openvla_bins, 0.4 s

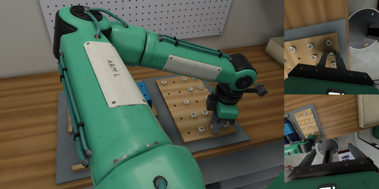R 416 -207 472, -3 72 69, 99 -9 13, 110. L 227 95 673, -3 72 69, -10 68 -72, 28. Camera 565, 3 -72 -69

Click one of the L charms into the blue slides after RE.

128 128 128 128 128 128 255 128 128 128 128 128 128 1
